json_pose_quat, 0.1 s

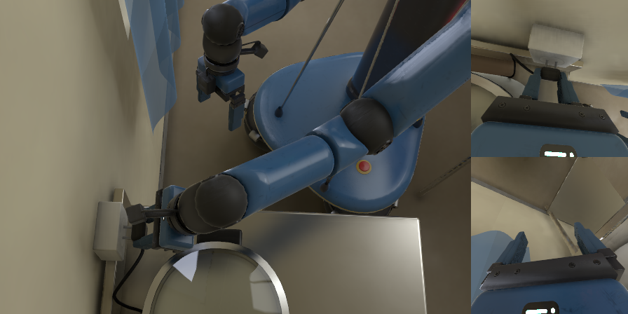R 472 -101 32, 22 21 -95, 6 97 23, 94. L 772 34 174, 41 -40 -82, -70 -71 0, 35. Camera 860 300 1166, -28 -24 -93, -73 68 4
{"right": {"position": [0.472, -0.101, 0.032], "rotation": [0.107, 0.040, 0.987, 0.113], "gripper": 0.094}, "left": {"position": [0.772, 0.034, 0.174], "rotation": [0.111, 0.883, -0.361, 0.279], "gripper": 0.035}}

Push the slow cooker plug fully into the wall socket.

{"right": {"position": [0.472, -0.101, 0.031]}, "left": {"position": [0.778, 0.028, 0.174], "rotation": [0.110, 0.883, -0.361, 0.280], "gripper": 0.000}}
